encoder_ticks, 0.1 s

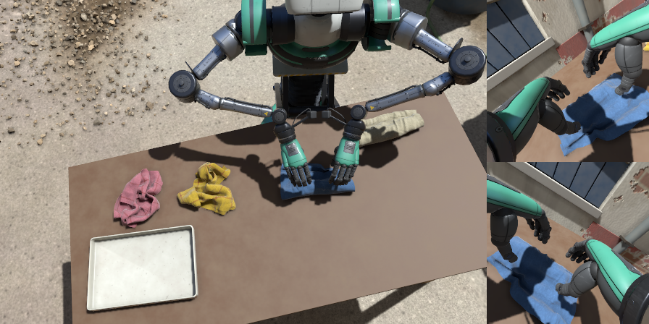R joints 78 54 -91 130 16 -58 86, 477 -46 887, 26 25 -93, 93 19 31, 62, tips 15 9 124, 21 85 126, 4 85 126, -12 86 122, -28 87 109. L joints 109 48 -124 131 15 -55 110, 473 53 881, 26 -23 -94, -94 16 -30, 64, tips 15 -7 125, 21 -86 125, 4 -87 125, -13 -86 122, -28 -89 109. Torso joints 228. Base. Camera 1014 -164 2154, -42 -7 -91, 0 100 -7
2931,2663,1013,3530,2231,1384,3030,62,15,9,124,21,85,126,4,85,126,-12,86,122,-28,87,109,3292,2592,637,3539,2213,1417,3300,64,15,-7,125,21,-86,125,4,-87,125,-13,-86,122,-28,-89,109,228,0,0,2048

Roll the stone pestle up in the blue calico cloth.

2927,2656,1012,3513,2227,1394,3029,61,15,8,125,21,85,126,4,85,126,-12,86,122,-28,87,109,3284,2587,638,3521,2210,1428,3299,64,15,-7,125,21,-87,125,3,-87,125,-13,-86,122,-28,-89,109,228,0,0,2048
